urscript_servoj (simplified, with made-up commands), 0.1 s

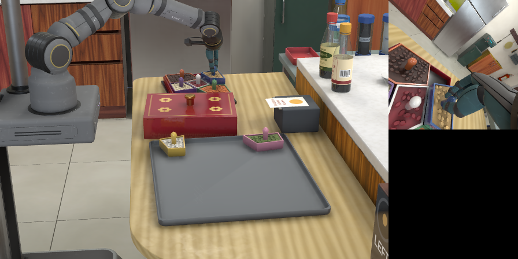R joints -42 59 -30 61 71 53 -85, 554 349 79, 4 3 -100, 24 97 4, 6, tips 13 28 104, 20 46 105, 5 46 106. Torso joints 476. Base. Camera 338 -1766 745, 6 92 -39, 100 -8 -1
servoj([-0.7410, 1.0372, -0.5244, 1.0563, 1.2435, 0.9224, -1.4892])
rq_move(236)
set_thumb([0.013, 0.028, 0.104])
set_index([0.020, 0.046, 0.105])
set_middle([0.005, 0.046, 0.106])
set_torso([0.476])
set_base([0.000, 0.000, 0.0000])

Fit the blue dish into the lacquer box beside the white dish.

servoj([-0.7375, 1.0468, -0.5163, 1.0584, 1.2493, 0.9120, -1.5002])
rq_move(255)
set_thumb([0.013, 0.038, 0.101])
set_index([0.019, 0.041, 0.104])
set_middle([0.005, 0.041, 0.103])
